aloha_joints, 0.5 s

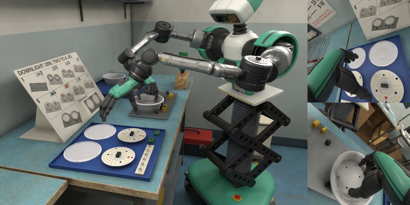R joints 120 25 -122 71 -30 81 64, 528 -85 845, 5 7 -100, -81 59 0, 45, tips 15 5 124, 15 87 126, 6 44 75, -10 40 66, -22 39 59. L joints 98 33 -76 67 65 -66 28, 727 173 901, -1 0 -100, -99 13 1, 96, tips 15 12 123, 21 -106 124, 4 -106 125, -13 -107 122, -28 -104 102. Torso joints 159. Base. Camera 906 897 1229, -36 -86 -36, -92 38 0
[1.719, 0.571, -1.322, 1.169, 1.138, -1.145, 0.484, 1.00, 0.015, 0.012, 0.123, 0.021, -0.106, 0.124, 0.004, -0.106, 0.125, -0.013, -0.107, 0.122, -0.028, -0.104, 0.102, 2.095, 0.436, -2.131, 1.242, -0.522, 1.421, 1.116, 0.47, 0.015, 0.005, 0.124, 0.015, 0.087, 0.126, 0.006, 0.044, 0.075, -0.010, 0.040, 0.066, -0.022, 0.039, 0.059, 0.159, 0.000, 0.000, 0.000]

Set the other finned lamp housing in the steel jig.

[1.719, 0.572, -1.322, 1.171, 1.138, -1.146, 0.485, 1.00, 0.015, 0.012, 0.123, 0.021, -0.106, 0.124, 0.004, -0.106, 0.125, -0.013, -0.107, 0.122, -0.028, -0.104, 0.102, 2.130, 0.443, -2.113, 1.233, -0.521, 1.493, 1.100, 0.46, 0.015, 0.007, 0.124, 0.015, 0.087, 0.126, 0.006, 0.044, 0.075, -0.010, 0.040, 0.067, -0.021, 0.039, 0.059, 0.159, 0.000, 0.000, 0.000]
